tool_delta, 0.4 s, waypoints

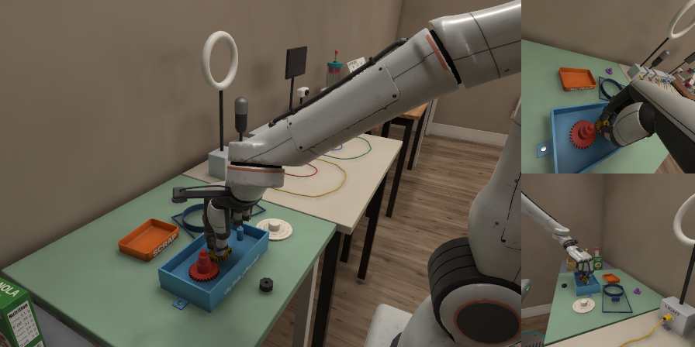R -75 464 605, -7 100 2, -29 -4 96, 6, tips 21 52 176, 33 79 178, 9 81 177, -15 61 79, -31 59 73. Camera 527, 2 43 90, 100 -4 0

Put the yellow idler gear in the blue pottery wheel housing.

R499500509500500500494t502511496i499494498m500494497r500501500l501500500
